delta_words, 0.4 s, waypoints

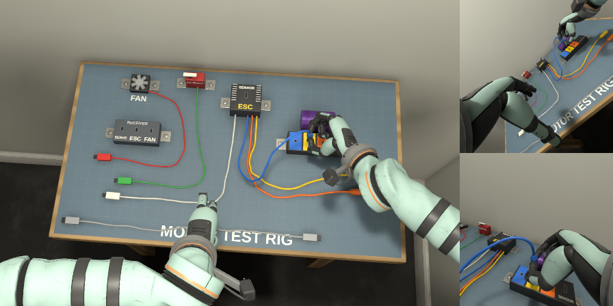R 147 908 334, -61 77 20, 13 -15 98, 3, tips 14 27 90, 15 48 91, 5 36 56. L -41 822 130, 0 100 0, -3 0 -100, 81, tips 13 10 103, 18 -89 104, 3 -90 105. Base. Camera 979, -1 95 31, 100 1 0

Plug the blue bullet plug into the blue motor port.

R left 1 down 10 away 1 tipnear 5 cw 8 tipleft 11 close 3t500503499i500497498m500500500 L right 0 B500500500
